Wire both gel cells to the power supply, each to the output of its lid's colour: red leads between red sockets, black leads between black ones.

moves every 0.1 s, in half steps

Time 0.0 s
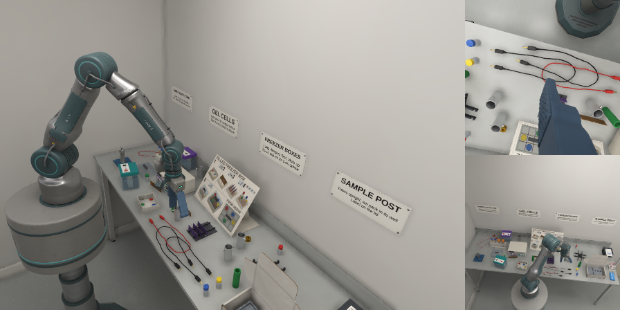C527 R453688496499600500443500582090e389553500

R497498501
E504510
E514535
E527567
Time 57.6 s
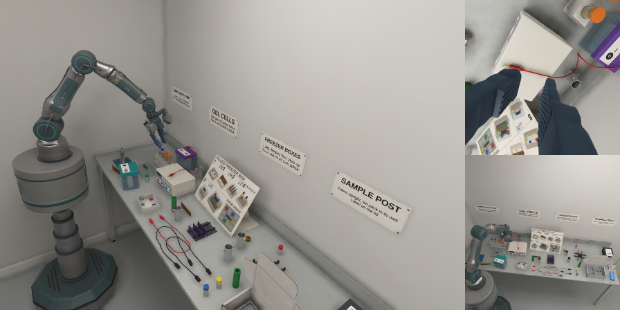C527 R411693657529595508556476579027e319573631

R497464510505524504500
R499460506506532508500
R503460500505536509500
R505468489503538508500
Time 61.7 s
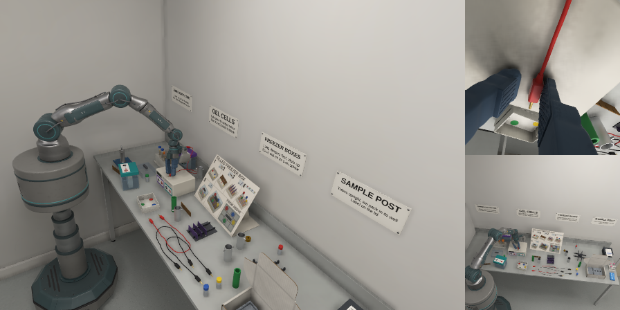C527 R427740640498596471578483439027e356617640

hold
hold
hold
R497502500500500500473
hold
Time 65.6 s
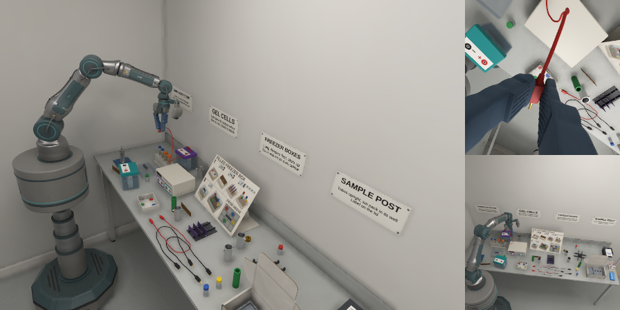C527 R411669648494598481589496454011e325578634

R516408550515482481500
R521408550515482480500
R524408553514482477500
R530410555514480475500
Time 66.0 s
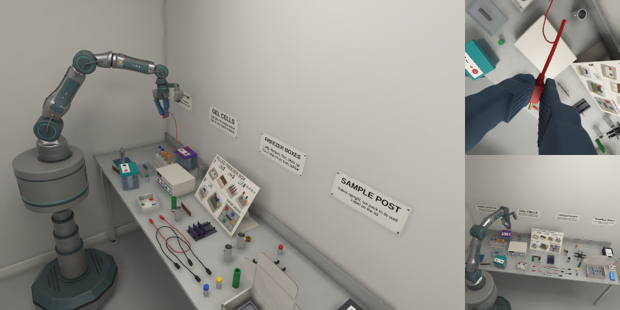C527 R416647660512599493593486467011e318573634

R534410556514480474500
R538412555515482473500
R540410556515482469500
R539410557513480468500
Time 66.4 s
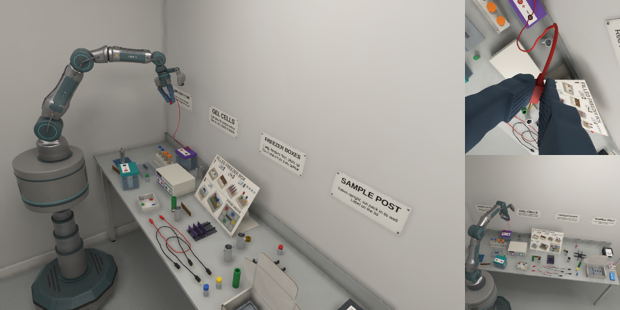C527 R425629672532595506593470478011e315571634

R539410556513482469500
R540412555512482468500
R540412557513482467500
R539410556512484467500
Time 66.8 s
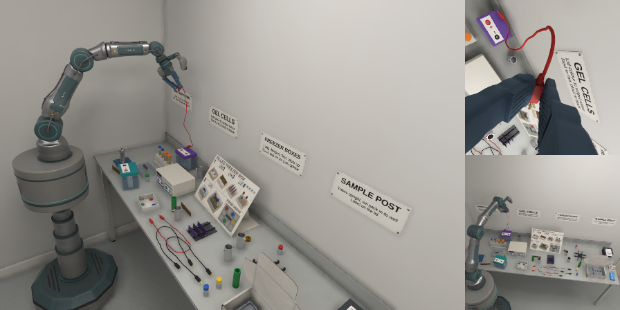C527 R433612683548586517587453487011e314571636

R538410554512484468500
R538412554511484466500
R536414553511486465500
R534414551511488465500
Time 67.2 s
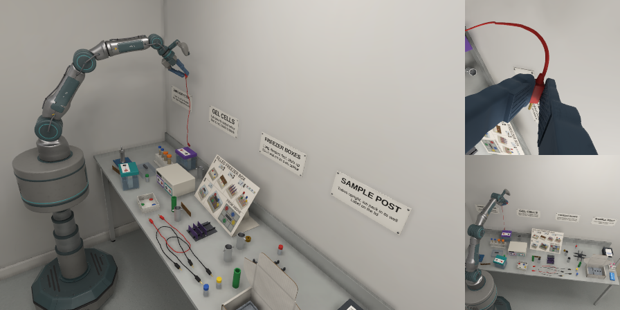C527 R443592696566568531574433492011e316573638

R530418546510488467500
R528426541509490469500
R522436535509492473500
R516444530509494478500
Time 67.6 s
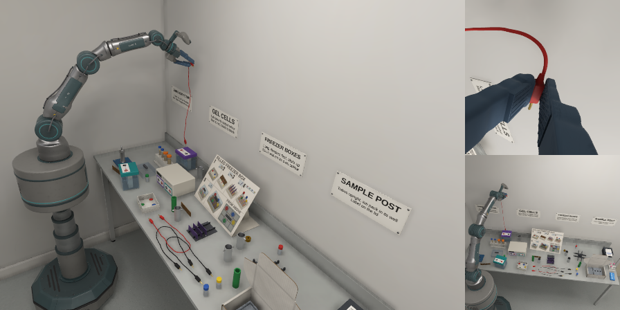C527 R450576705576551540558419493011e319576641

R511454523506496481500
R507466517505496485500
R504476512504496489500
R502482507
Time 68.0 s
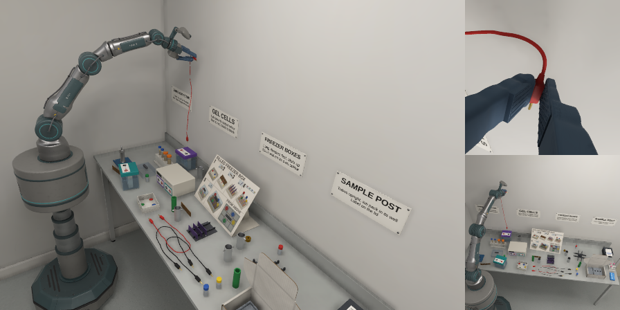C527 R453569709580541544550414491011e320577642

R499490502502500496500
hold
hold
hold
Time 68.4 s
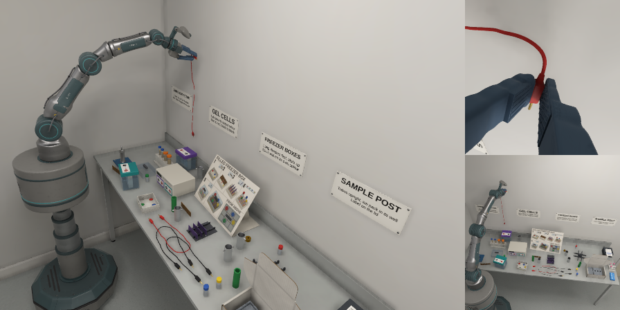C527 R453568710580539545548413491011e320577642

hold
hold
hold
hold
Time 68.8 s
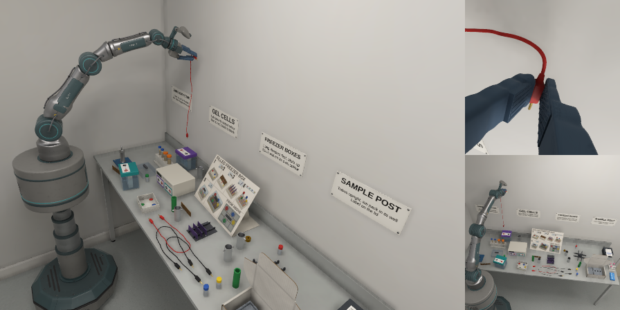C527 R453568710580539545548413491011e321577642

hold
hold
hold
hold
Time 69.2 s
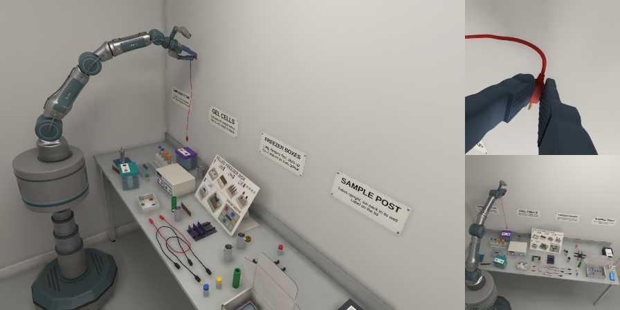C527 R453568710580539545548413491011e321577642

hold
hold
hold
hold
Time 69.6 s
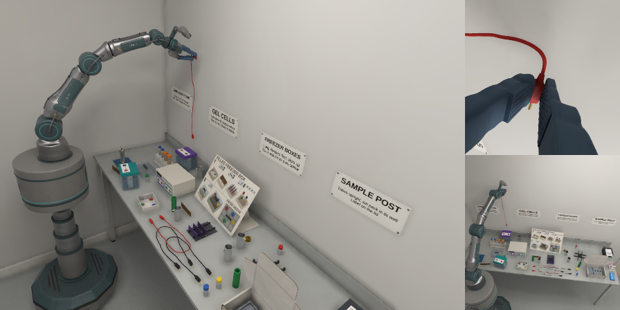C527 R453568710580539545548413491011e321577642

hold
hold
hold
R496498498
